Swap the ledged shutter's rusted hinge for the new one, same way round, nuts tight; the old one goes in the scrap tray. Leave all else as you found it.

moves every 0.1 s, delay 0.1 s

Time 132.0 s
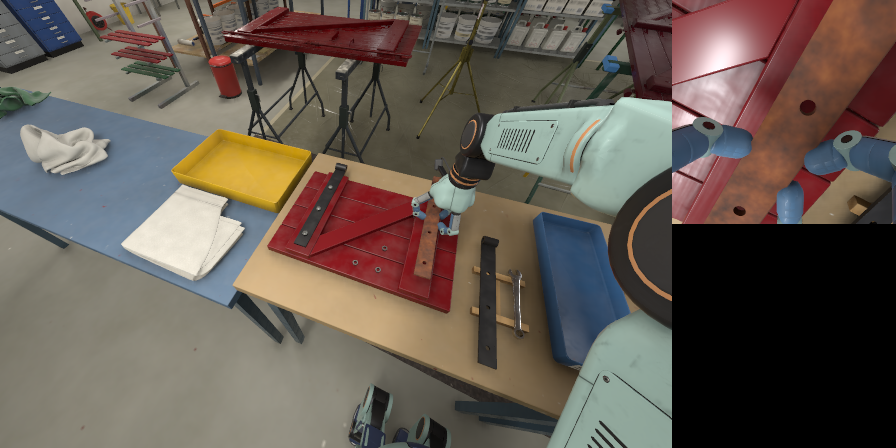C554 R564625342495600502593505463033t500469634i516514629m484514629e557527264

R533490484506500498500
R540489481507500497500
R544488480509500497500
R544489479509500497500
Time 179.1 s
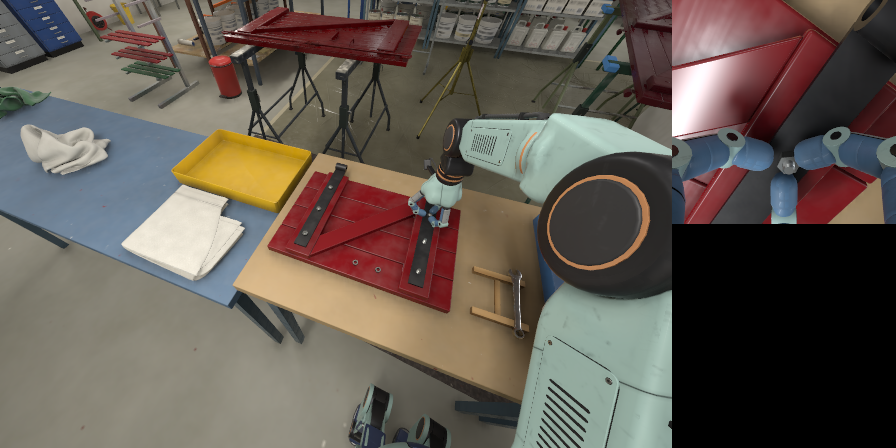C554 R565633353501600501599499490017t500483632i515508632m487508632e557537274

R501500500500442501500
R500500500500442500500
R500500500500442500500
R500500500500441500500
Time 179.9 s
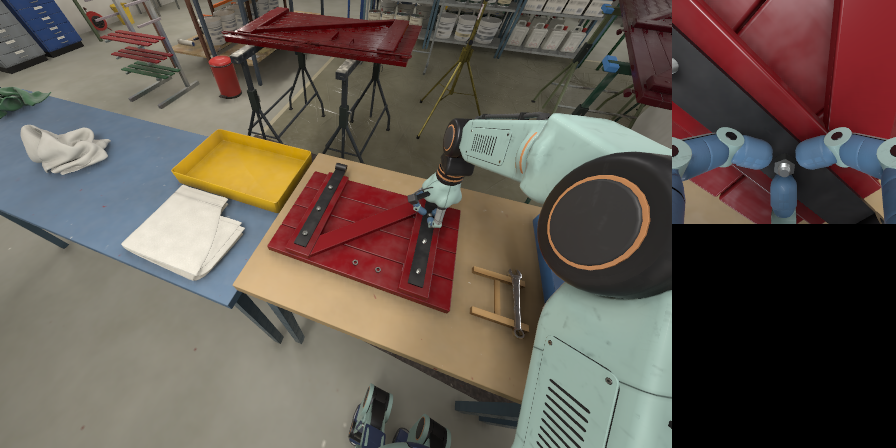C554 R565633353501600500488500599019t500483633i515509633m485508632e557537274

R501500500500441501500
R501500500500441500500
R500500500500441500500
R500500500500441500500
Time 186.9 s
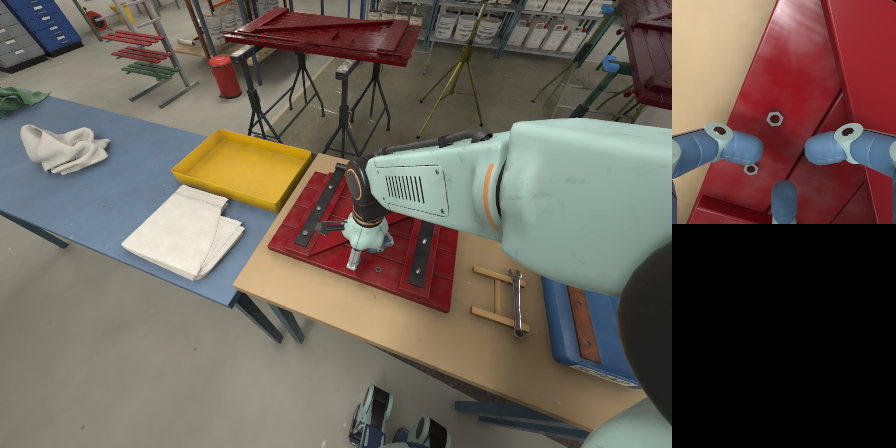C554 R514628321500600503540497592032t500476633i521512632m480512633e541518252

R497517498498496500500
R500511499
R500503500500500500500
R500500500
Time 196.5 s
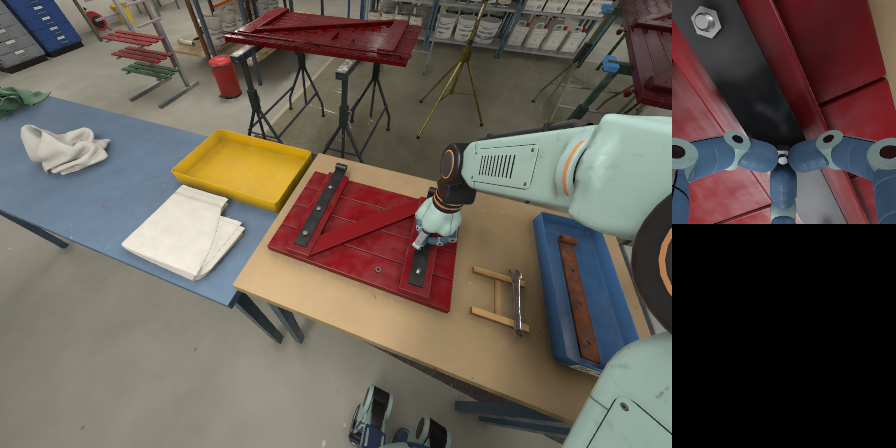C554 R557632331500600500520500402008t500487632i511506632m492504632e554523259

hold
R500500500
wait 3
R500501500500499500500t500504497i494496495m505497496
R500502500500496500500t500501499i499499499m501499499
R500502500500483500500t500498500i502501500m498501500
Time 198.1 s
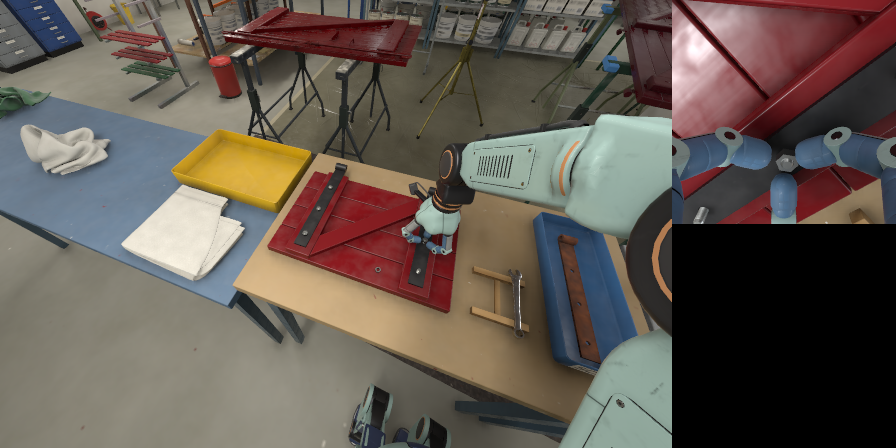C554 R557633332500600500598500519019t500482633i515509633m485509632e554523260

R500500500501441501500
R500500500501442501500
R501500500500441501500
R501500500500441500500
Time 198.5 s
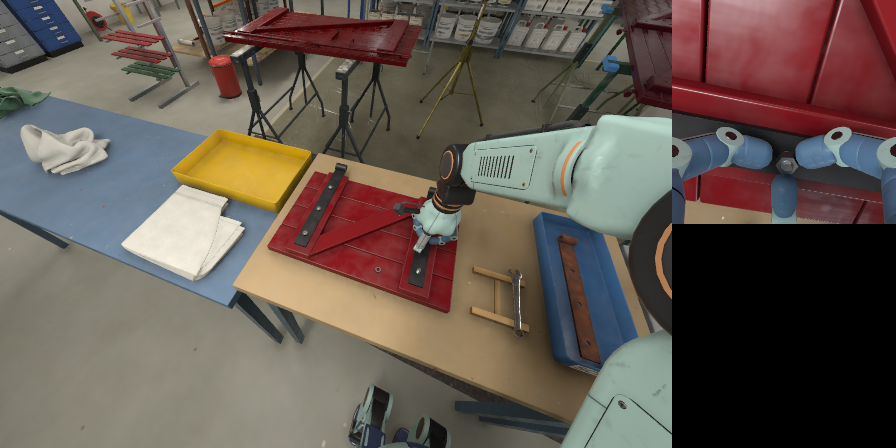C554 R557633332500600500555500583019t500482633i515509633m485509633e554523260

R500500501500442500500
R500500501500441501500
R500501500500442501500
R500501500500440501500
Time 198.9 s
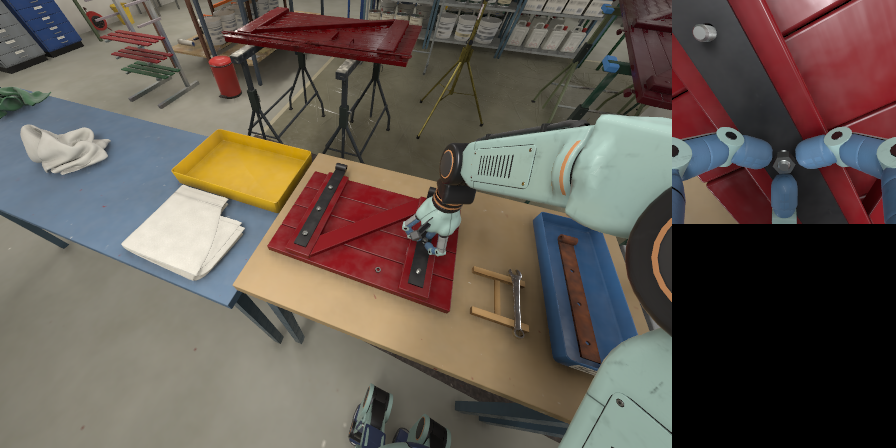C554 R557633332500600500470500595019t500482633i515509633m485509633e554523260

R500500500500441501500
R500500500501441500500
R500500500501441500500
R500500500500440501500
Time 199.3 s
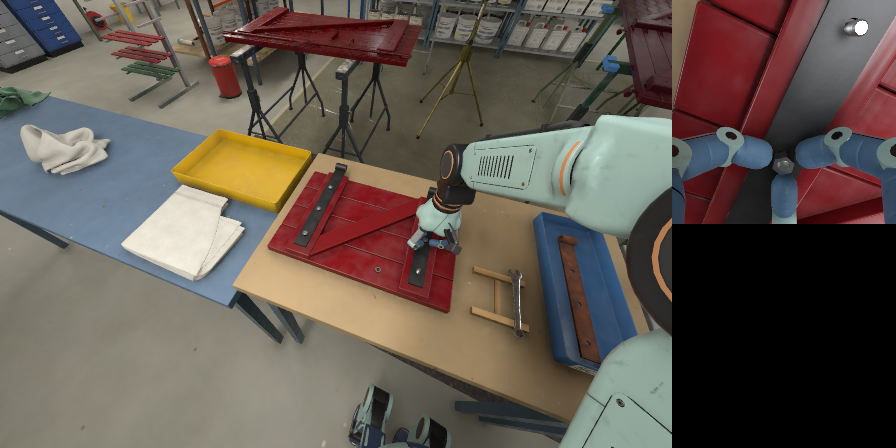C554 R557633332500600500403500525019t500482633i515509633m485509633e554523260

R500500500500441501500
R500500501500441500500
R500500500500445500500
R500500500500465501500
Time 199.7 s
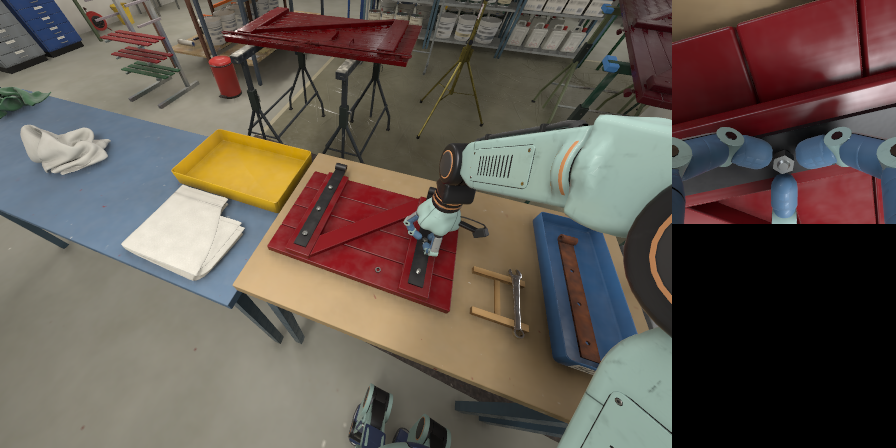C554 R557633332500600500413500450019t500482633i515509633m485509633e554524260

R500500500500488500500
hold
R500500500
Rt500505500i496498500m505497500
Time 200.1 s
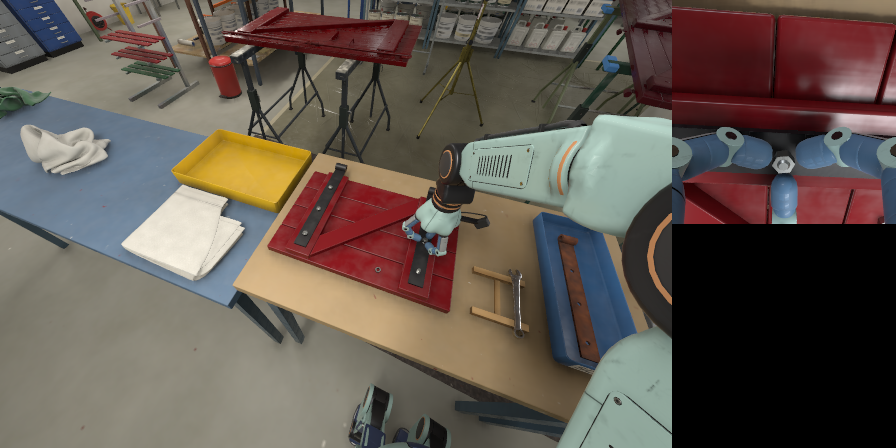C554 R557633332500600499425500433019t500482633i515509633m485509633e554524260

R500500500500501501500
R500500500500505500500t500505500i495498500m505497500
R500500500500516500500t500500499i495497500m505497500
R500500500500528500500t500499500i498499500m501499500
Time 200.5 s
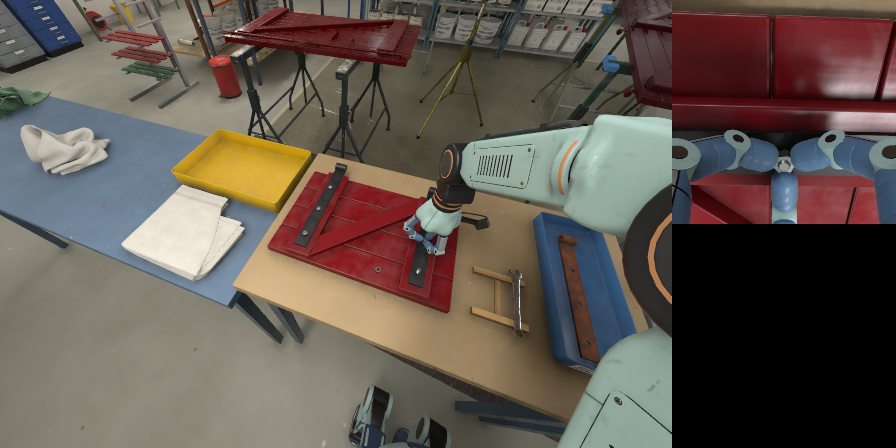C554 R557633332500600500421500438011t500487633i512507633m489507634e554524260

R500500500500541499500t500503498i496498497m504497496
R500501500500550499500t500507496i493497494m508495493
R500501500500553500500t500509494i490495491m511493490
R501500500500555500500t500508495m510493492
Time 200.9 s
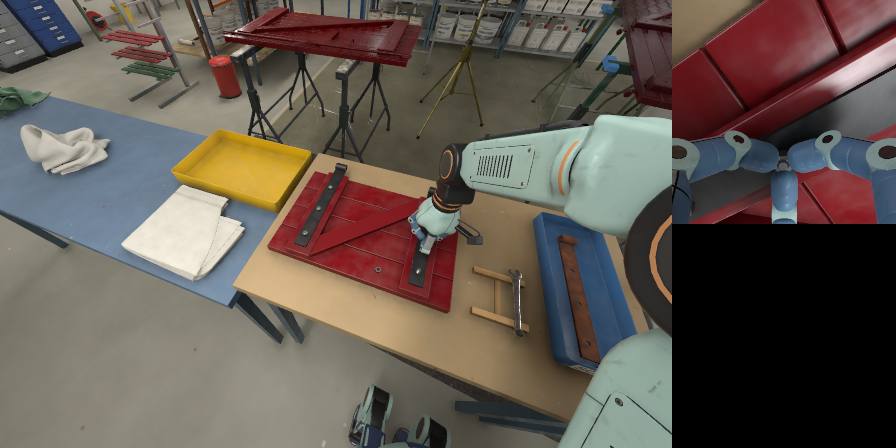C554 R557633332500600500400500509008t500487632i510506632m490506633e554524260

R500500500499555499500i491495493
R500500500499554499500i491494493m511494492
R500500500500555499500
R500500500500555499500
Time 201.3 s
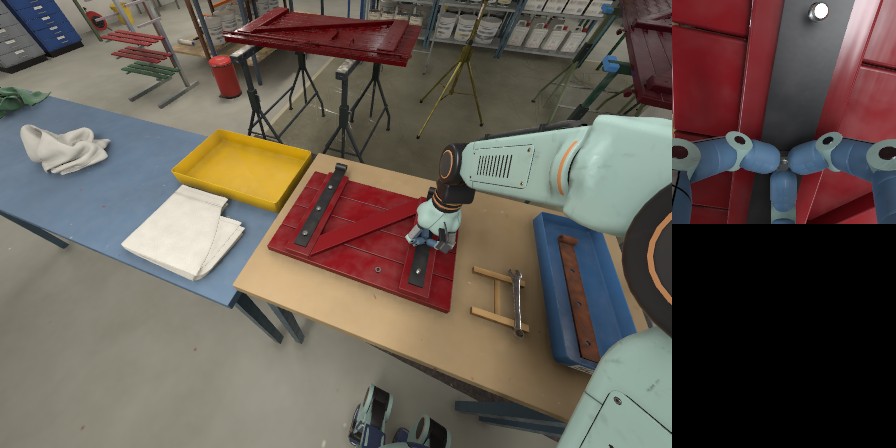C554 R557633332500600500441500580008t500488632i510506632m490506633e554524260

R500500500500553500500
R500500499500554500500
R500500499500555499500
R500500500500554499500
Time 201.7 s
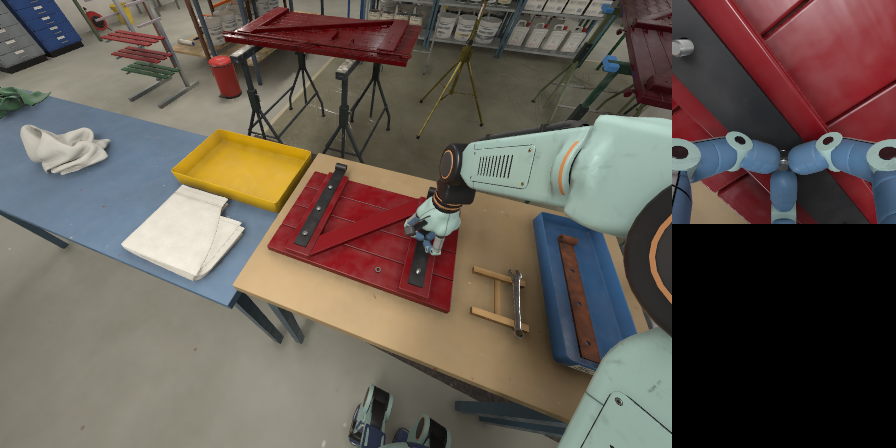C554 R557633332500600500509500600008t500488632i510507632m490506633e554524260

R500500500500554500500
R500500499500554500500
R500500499500554499500
R500500500500555499500
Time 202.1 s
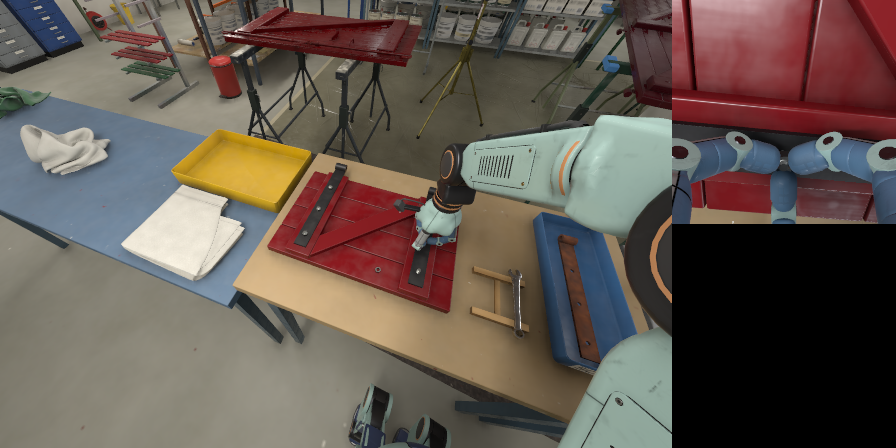C554 R557633332500600500579500562008t500488632i510507632m490506633e554524260

R500500500500555500500
R500500500500553500500i492493493
R500500500499554499500
R500500500499554499500
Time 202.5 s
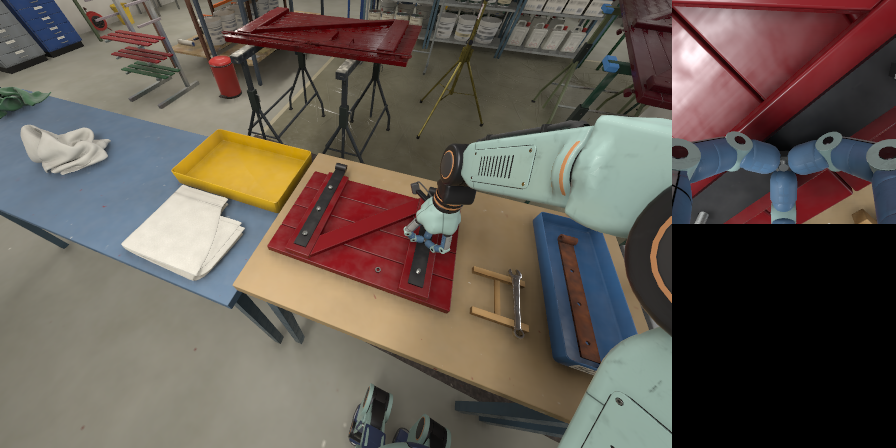C554 R557633332500600500596500473008t500488632i510506632m490506633e554524260

R500500500500555499500
R500500500500554499500
R500501500500554499500
R500501500500551499500
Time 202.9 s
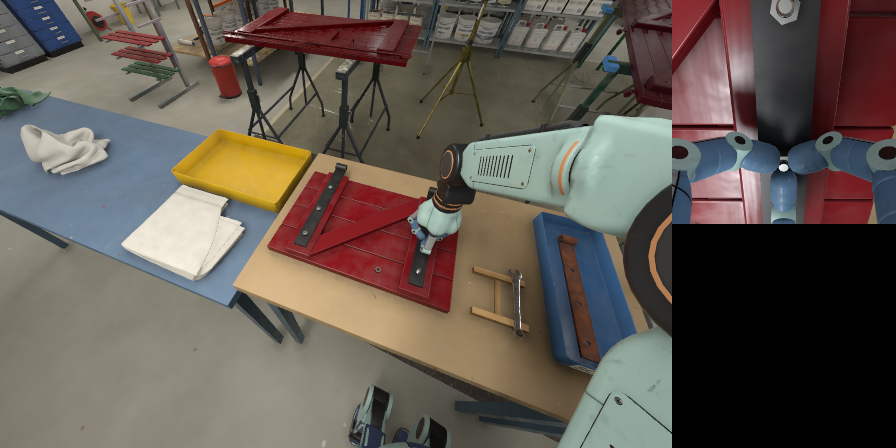C554 R557633332500600500554500416008t500488632i510506632m490506633e554524260

R500500500500532500500
hold
R500500500500501500500t500505497i493494495m510495493
Rt500504498i495495496m508496494
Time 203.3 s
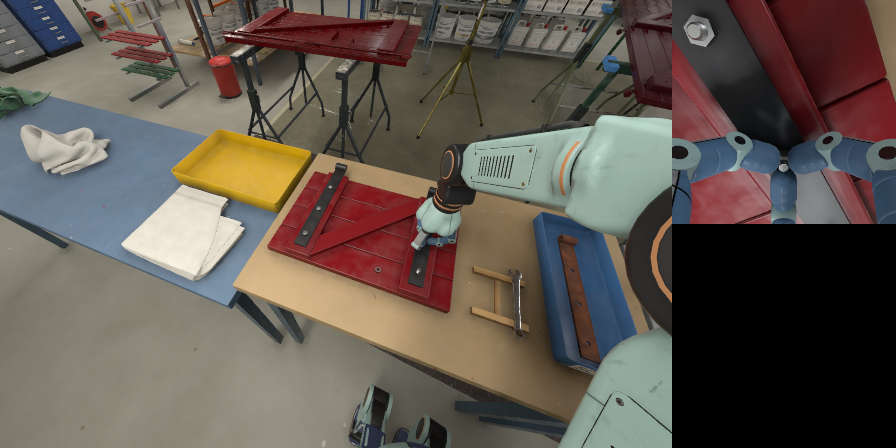C554 R557633332500600500518500402008t500488632i510506632m490506633e554524260

Rt500503498i496496497m506497495
R500501500500499500500t500501499i499499499m502499499
R500501500500496500500t500499500i501501500m499501500
R500501500500483500500t500497500i503502500m497502500
R500500500500468500500t500496500i504502500m496502500
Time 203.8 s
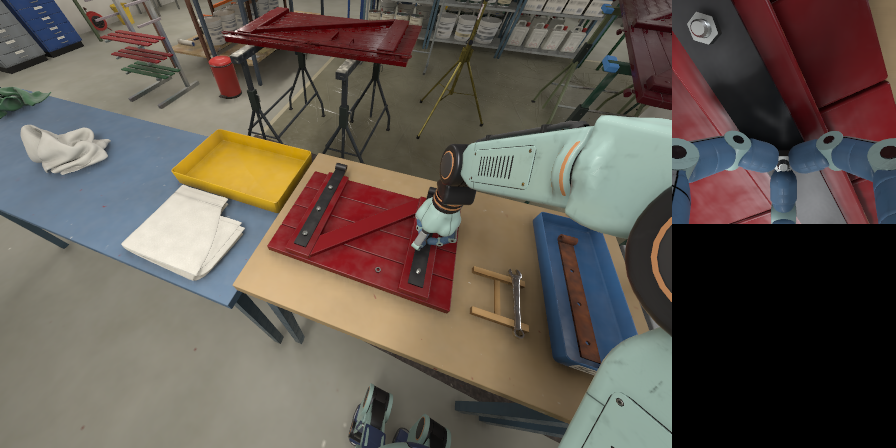C554 R557633332500600500529500404011t500486632i511507632m488507633e554524260

R500500500500455500500
R500500500500446501500m497502500
R500500500500443501500t500499500
R500500500500441501500m499501500
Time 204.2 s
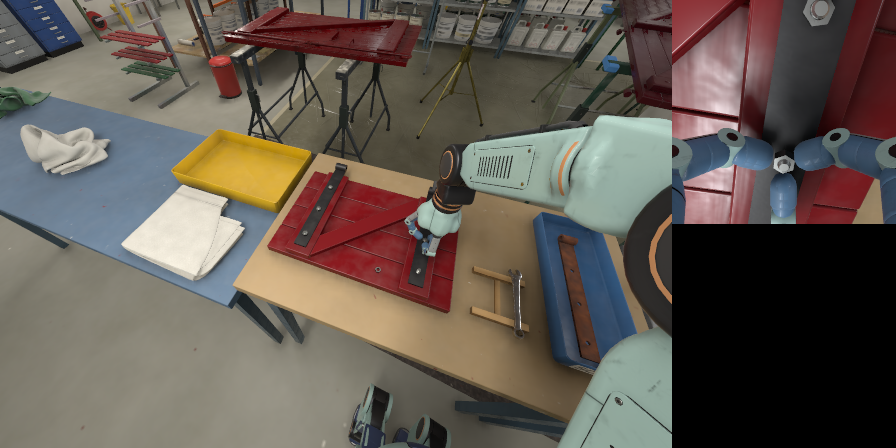C554 R557633332500600500588500452018t500483632i514508632m485509632e554524260

R500500500500441501500
R500500500500440501500
R500500500501441501500
R500500500501441501500
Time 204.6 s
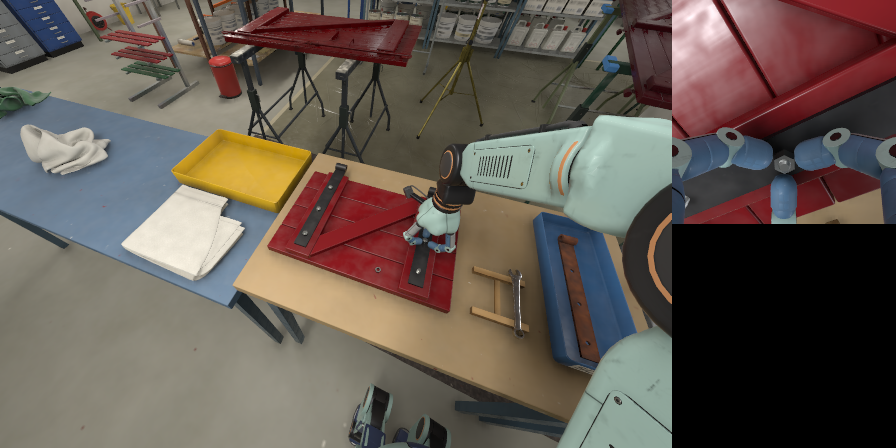C554 R557633332500600500592500539019t500483632i515508632m484509632e554524260

R500500500500442500500
R500500500500441500500
R500500500500441501500
R500500500500441501500
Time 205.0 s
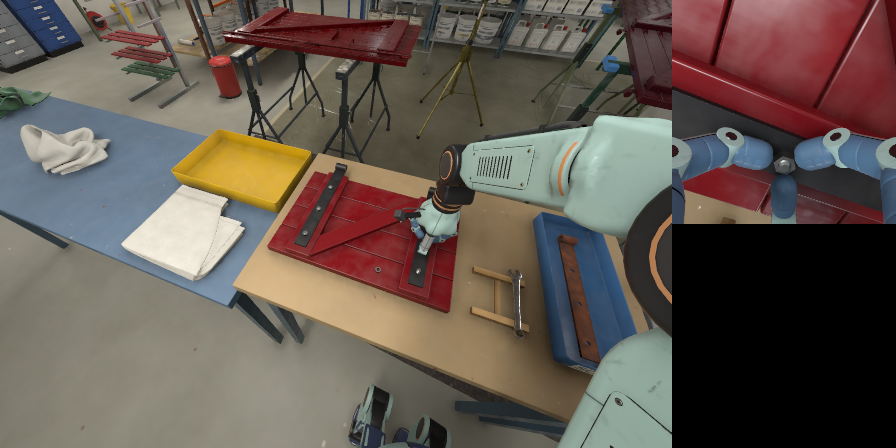C554 R557633332500600500538500593019t500483632i515508632m484509632e554524260

R500500500500440501500
R500500500500442501500
R500500500500442501500
R500500500500440500500
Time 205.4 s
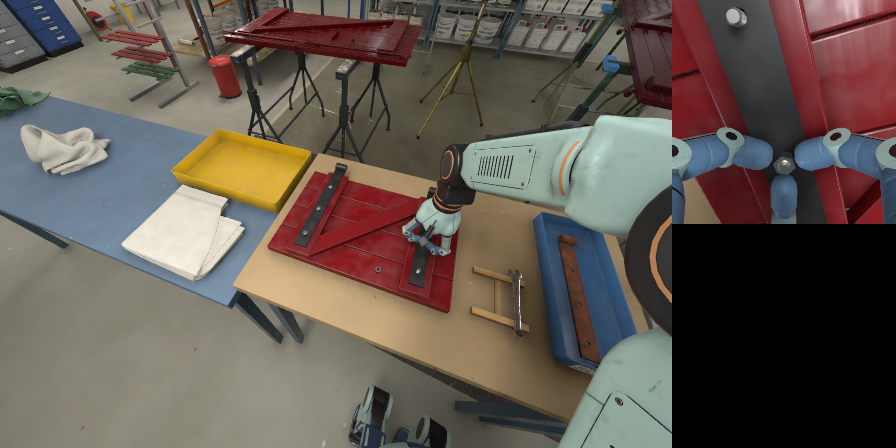C554 R557633332500600500441500581019t500483632i515508632m484509632e554524260

R500500500501441500500
R500500500501442501500
R501500500500442501500
R500500500500442500500
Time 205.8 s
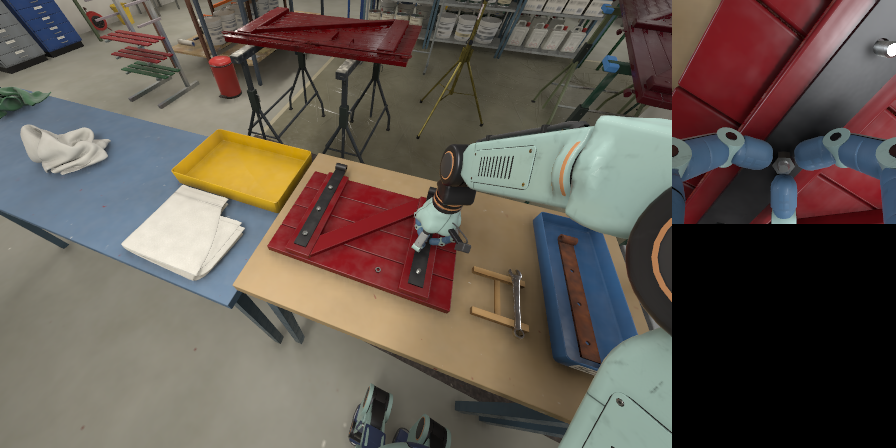C554 R557633332500600500401500516019t500483632i515508632m484509632e554524260

R500500500500441500500
R500500500500445501500
R500500500500466501500
R500500500500489500500
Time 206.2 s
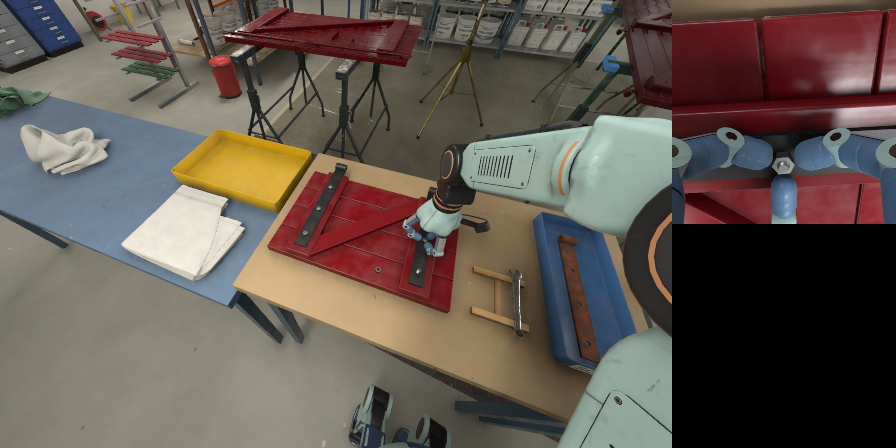C554 R557633332500600499423499436019t500483632i515508632m484509632e554524260

hold
hold
R500500500500501500500t500505500i496498500m504498500
R500500500500505500500
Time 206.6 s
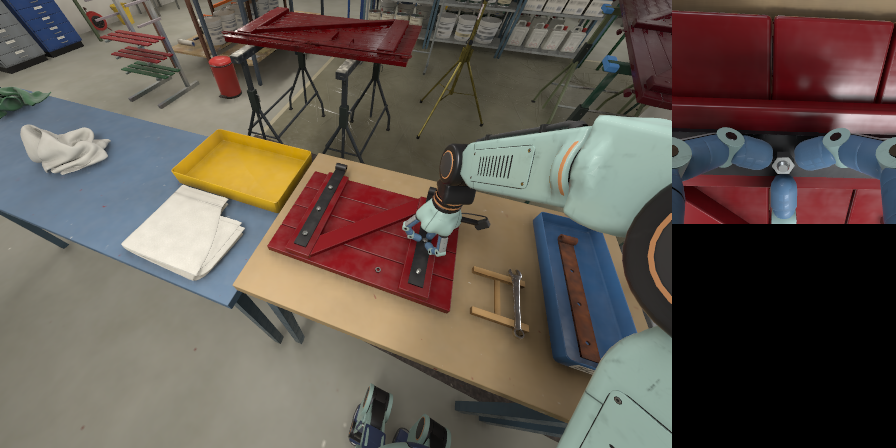C554 R557633332500600499424500435019t500483632i514508632m484509633e554524260

R500500500500517500500m504498500
R500500500500531500500t500499500i496498500m504497500
R500500500500545499500t500499500i500500501m500499500
R500500500500555499500t500503498i497498497m504497497
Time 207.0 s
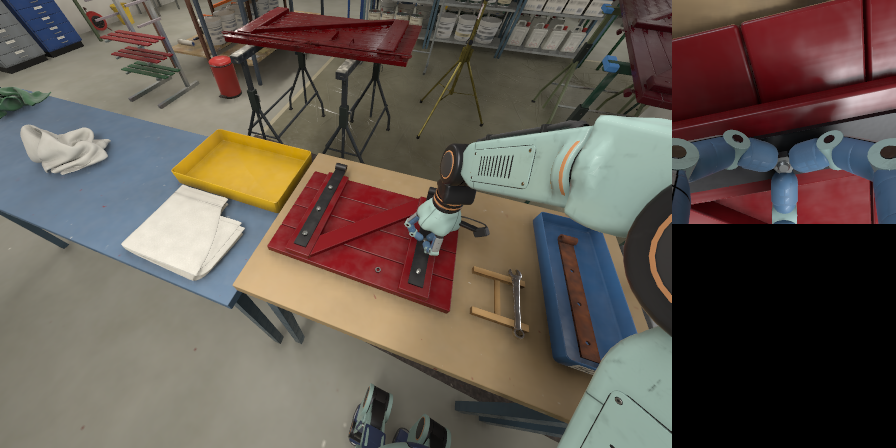C554 R557633332500600500403500474011t500486632i511506633m488507633e554524260

R500501500500558499500t500506496i493496494m508495493
R500501500500559499500t500508495i490495492m510494492
R500500500500559500500
R500500500500560500500
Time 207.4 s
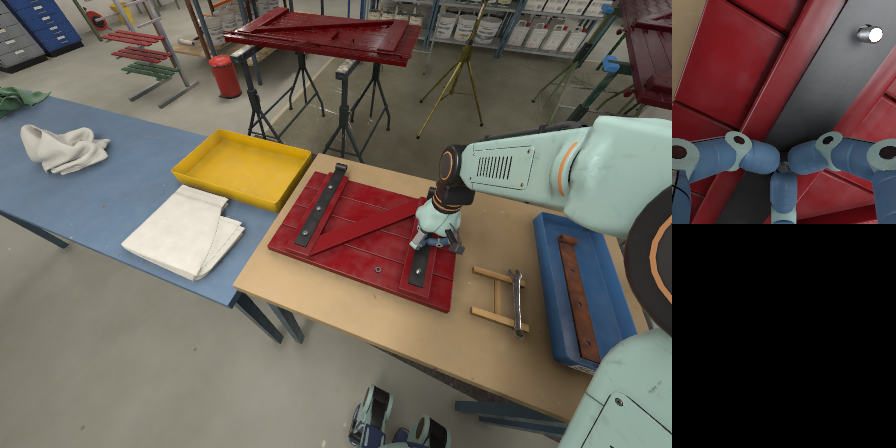C554 R557633332500600500413500549008t500488631i510506631m489506632e554524260

R500500500499559500500i492494494m510495493
R500500500499559499500
R501500500500559499500
R500500500500559499500
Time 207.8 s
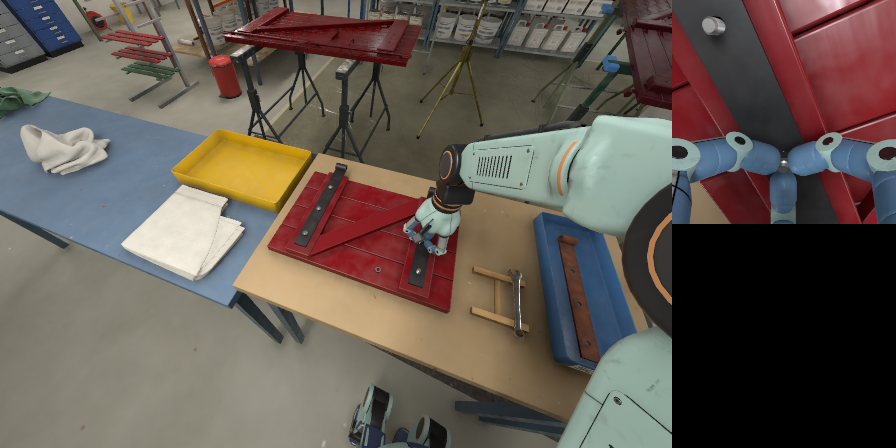C554 R557633332500600500484500599008t500488631i510506631m489506632e554524260

R500500500500560500500
R500501500500559500500
R500500499500558499500
R500500499500558499500m511496493
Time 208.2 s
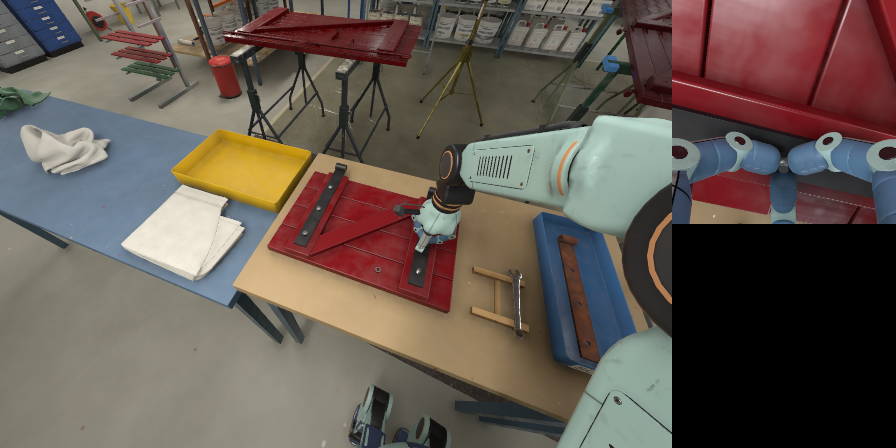C554 R557633332500600500575500566008t500488631i510506632m489506632e554524260

R500501499500559500500
R500501499500560500500
R500501499499559499500
R499501499499558499500
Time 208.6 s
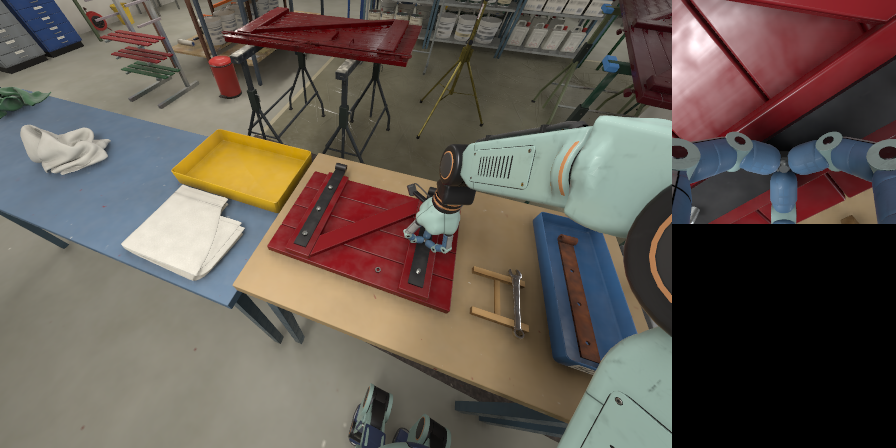C554 R557633332500600500598500481008t500488631i510506632m489506632e554524260

R499501499500558499500
R499501499500559499500
R499501499500560499500
R499501499500555500500
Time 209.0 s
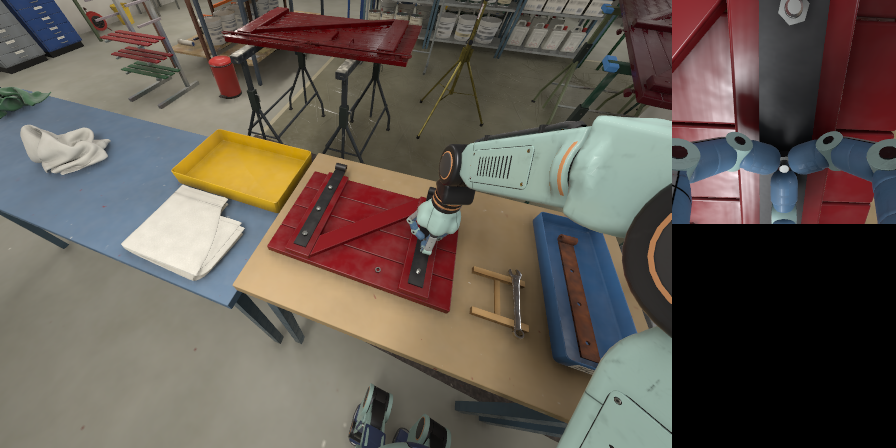C554 R557633332500600500556500417008t500488631i510506632m490506632e554524260

R499501499500533500500
Ri491493493m510497493
hold
hold
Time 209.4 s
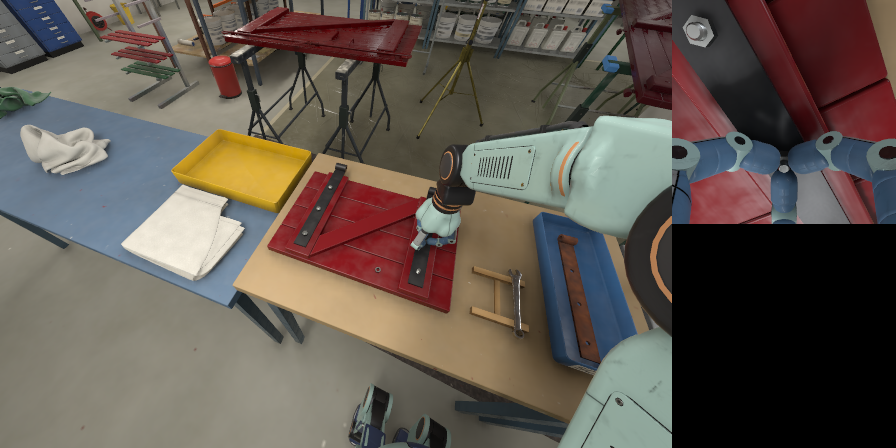C554 R557633332500600500518500402008t500488631i510506632m490506632e554524260

R500500500500500500500
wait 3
R499500500500498500500t500504498i495496496m506498496
R499501500499495500500t500501500i499499500m501500500
R499501500499483500500t500498500i501501500m498501500
R499501500500469500500t500496500i503502500m496502500
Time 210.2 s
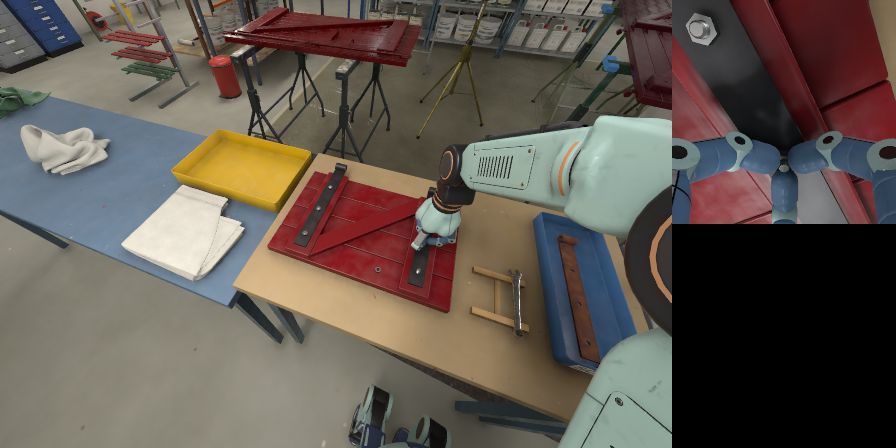C554 R557633332500600500521500402008t500488631i510506632m490506632e554524260

R500501500501455501500t500496500i503502500
R500500500501445501500
R500500500500442500500i502500500
R500500500500442500500
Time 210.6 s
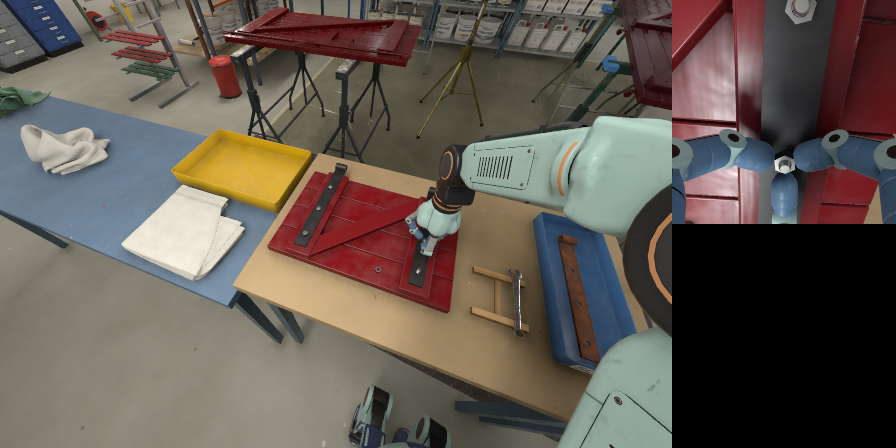C554 R557633332500600500575500434016t500484631i513509632m486508632e554524260

R500500500500442501500t500499501i501500500m499501501
R500500500500441501500
R501500500500441501500t500499501
R500500500500441501500m499500500
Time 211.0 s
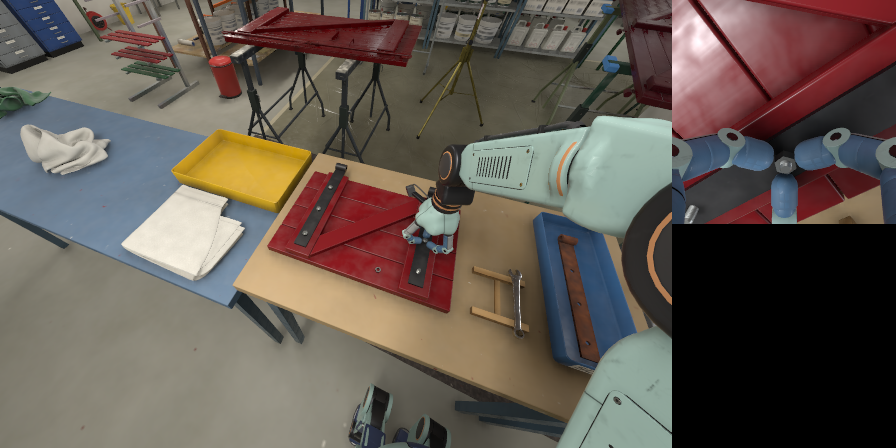C554 R557633332500600500596500529018t500483632i515508632m486509632e554524260

R500500500500442501500i501500500
R500500500500441501500
R500500500500442501500
R500500500501441501500
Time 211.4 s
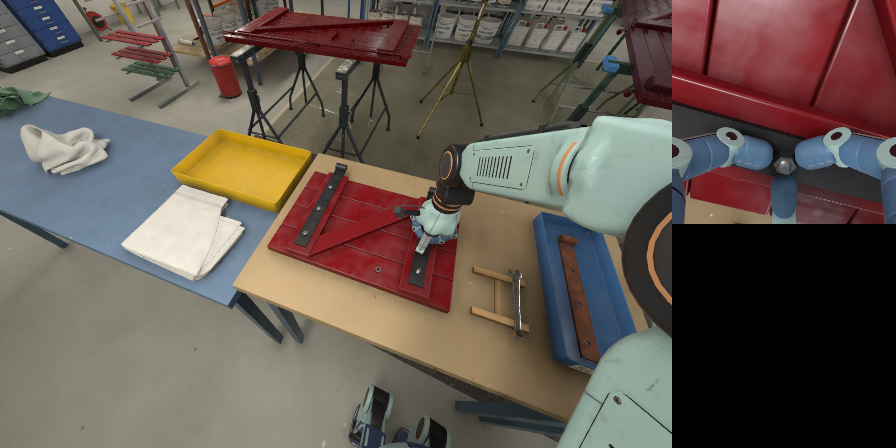C554 R557633332500600500548500588019t500483633i515508632m485509632e554524260

R500500500501441501500
R501500500500440500500
R501500500500442500500
R500500500500441501500
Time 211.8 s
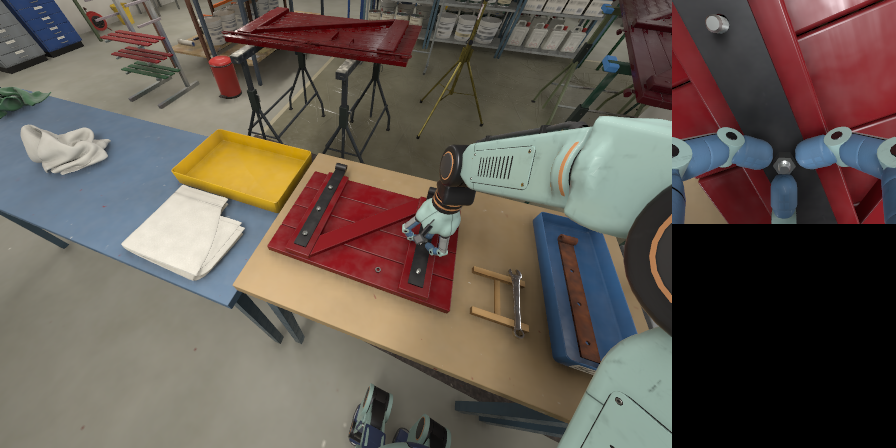C554 R557633332500600500451500587019t500483633i516508632m485509632e554524260

R500500500500441501500
R500500500500441500500
R500500500501441500500
R500500500501442501500
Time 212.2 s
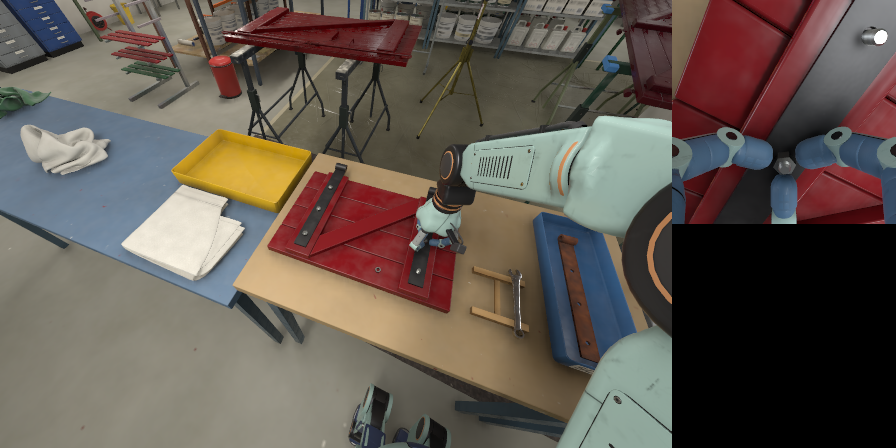C554 R557633332500600500404500526019t500483633i516508632m485509632e554524260

R500500500500441501500
R500500500500445500500
R500500500500465500500
hold
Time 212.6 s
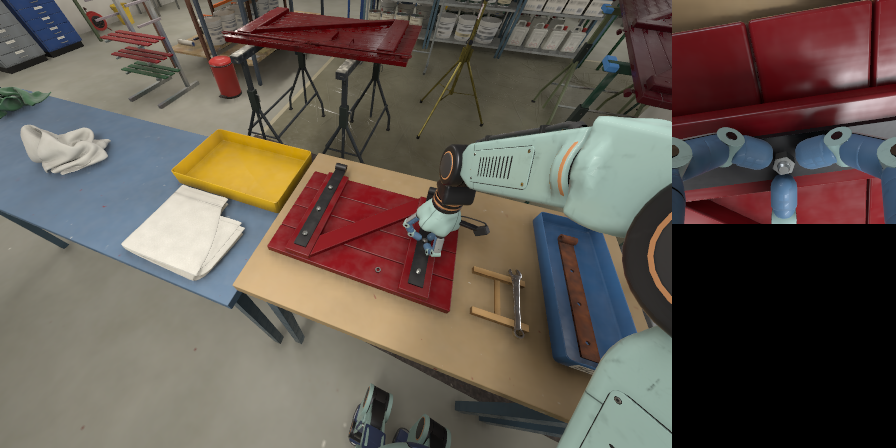C554 R557633332500600500421500438019t500483633i516508632m485509632e554524260

hold
R500500500500500500500
hold
Rt500505500i496498500m504498500
R500500500500501500500
R500500500500505500500t500505500i496498500m504498500
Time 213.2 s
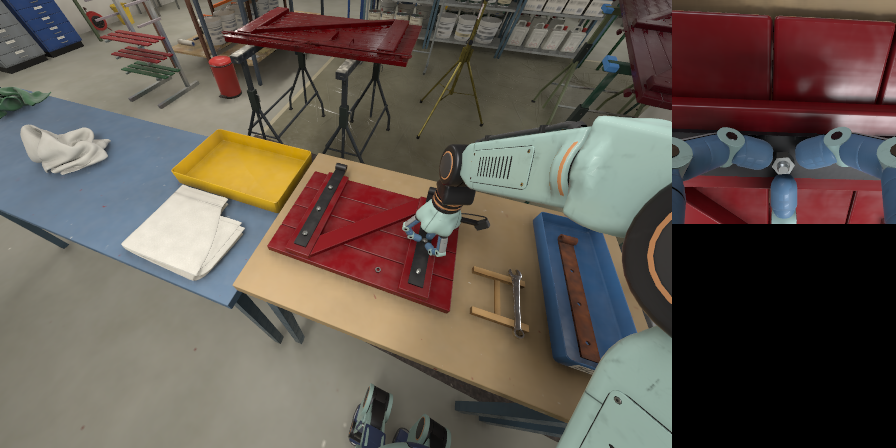C554 R557633332500600500424500435017t500484633i515508632m485508632e554524260

R500500500500517500500t500499500i496498500m504497500
R500500500500531500500t500499500i496498500m500499500
R500500499500545499500t500502499i499500499m502499499
R500501500500555499500t500506497i495498496m505497496
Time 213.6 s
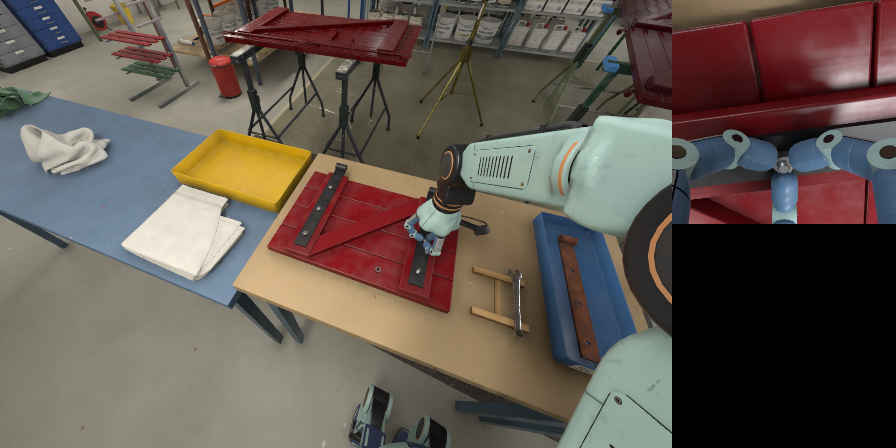C554 R557633332500600500406500465011t500486633i511506633m488507633e554524260

R500501501500557500500t500508495i492496493m510494492
R500500500500559500500t500508495i490495493m511492492
R500500500499559499500m510493492
R500500500499559499500i491494493
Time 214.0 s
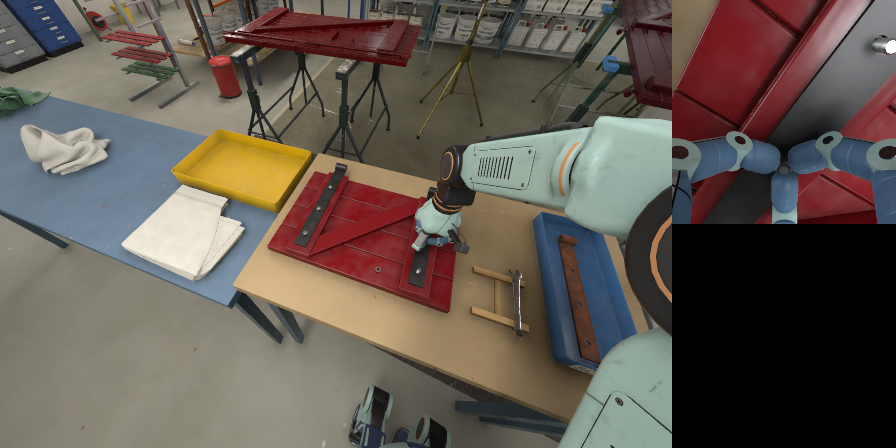C554 R557633332500600500413500550008t500488632i510506632m489506632e554524260

R500500500500559500500
R500500500500559500500
R500500500500559499500
R500501500500559499500
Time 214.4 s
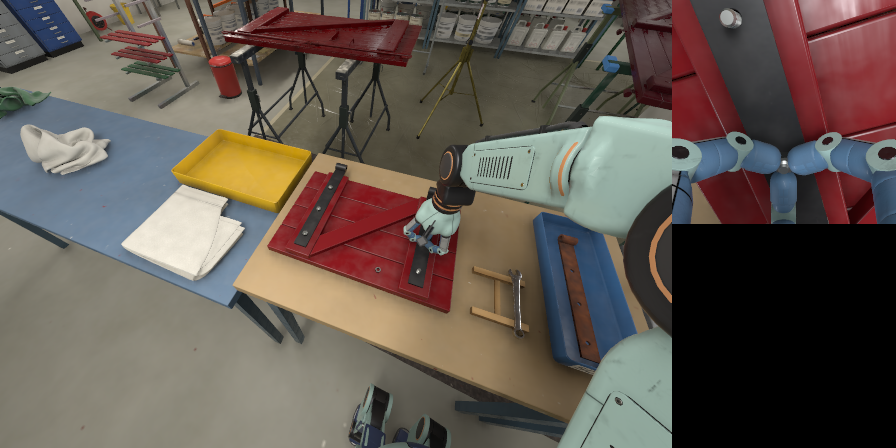C554 R557633332500600500485500599008t500489632i510506632m489506632e554524260

R500501500500558500500
R500500500499559500500
R500500500499559499500
R500501500500558499500
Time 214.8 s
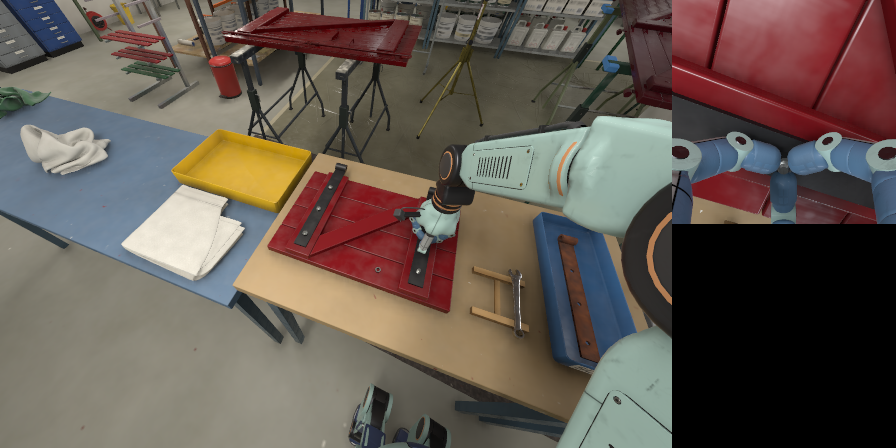C554 R557633332500600500560500580008t500489632i510506632m489506632e554524261

R500501500500559499500
R500501499500560499500
R500501499500559499500i492493493m511495492
R500501499500559499500
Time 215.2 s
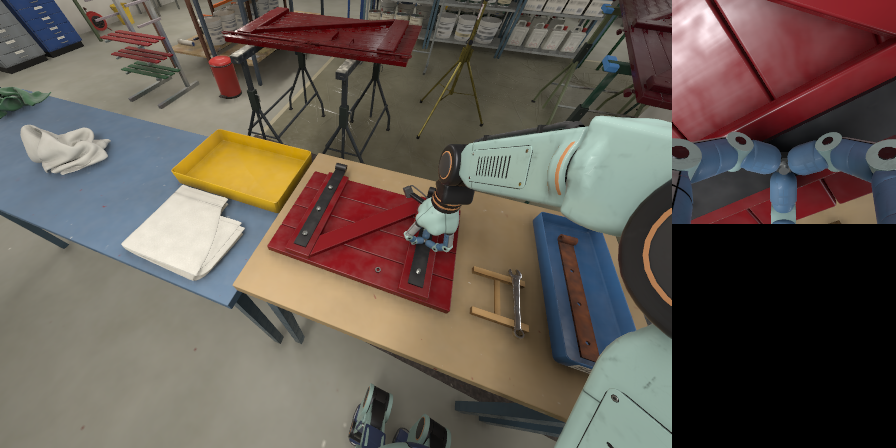C554 R557633332500600500600500504008t500489632i510506632m489506632e554524261

R499501499500560500500
R499501500500558500500
R499501500500559499500
R499501500499554499500
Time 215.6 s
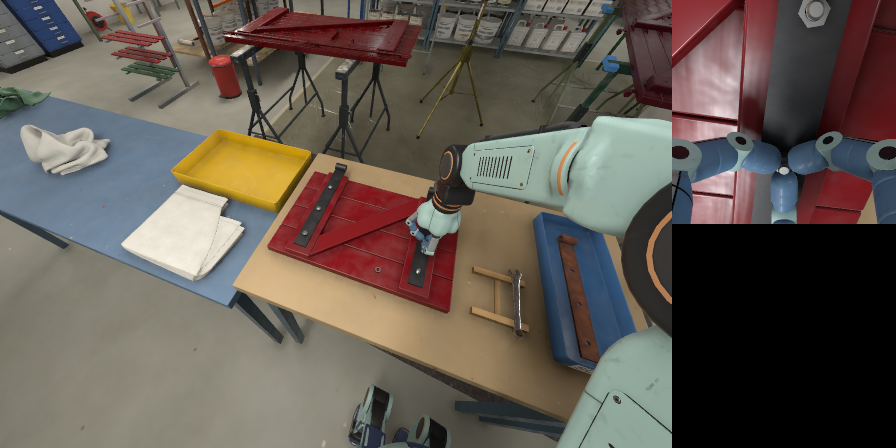C554 R557634332499600500565500424008t500489632i510506632m489506632e554524261

R499501500500533500500
R499500500500512500500
hold
hold
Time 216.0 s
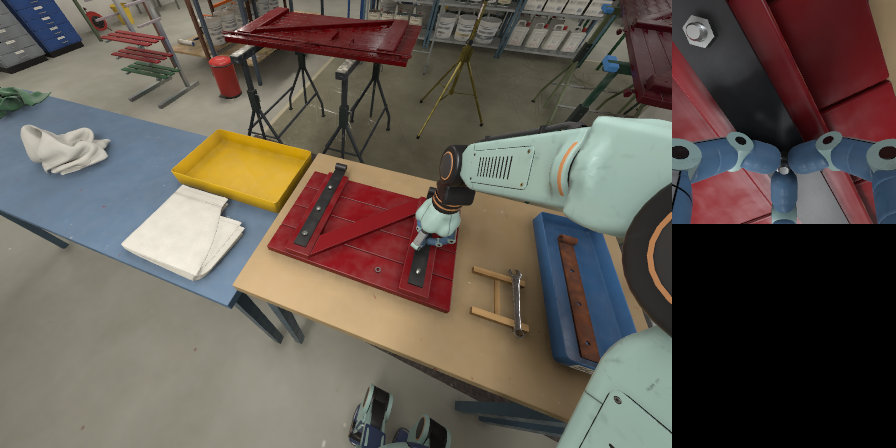C554 R557634332500600500518500402008t500489632i510506632m489506632e554524261

R499501500500498500500t500505497i494494494m508496494
R499501500500495500500t500502499i498498498m503499498
R499500500500483500500t500499500i501500500m499501500
R499500500500469500500t500496500i503502500m497502500
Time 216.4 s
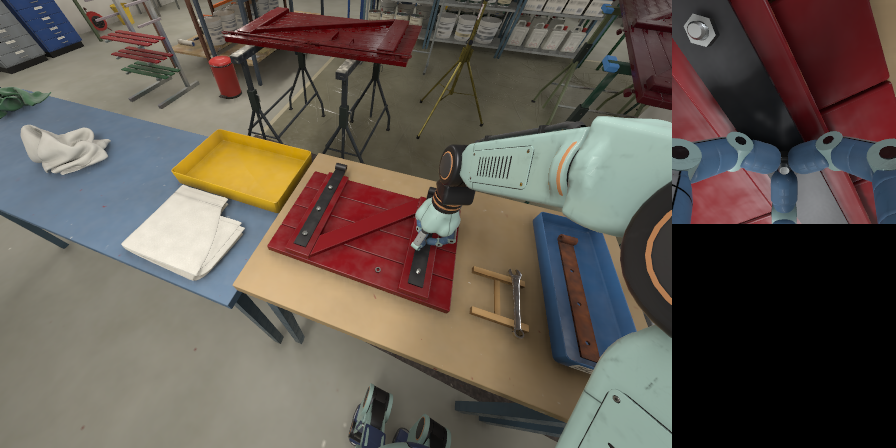C554 R557634332500600500524500403008t500488632i511506632m489506632e554524261

R499501500500455500500t500495500i504502500m496502500
R500501500500445501500
R500500500500442501500
R501500500501441501500
